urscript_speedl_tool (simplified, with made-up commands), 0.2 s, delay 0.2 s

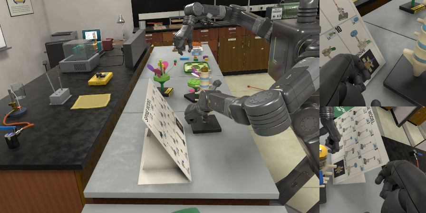R 111 290 1290, 0 100 0, -61 0 -79, 36, tips 15 12 112, 15 82 113, 6 44 74, -10 40 66, -21 39 59. L 142 534 1030, 29 87 41, 82 0 -58, 24, tips 16 -20 106, 17 -75 107, 6 -43 74, -10 -40 66, -21 -39 60. Base. Camera 638, -3 40 91, 100 7 0

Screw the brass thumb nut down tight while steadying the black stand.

halt
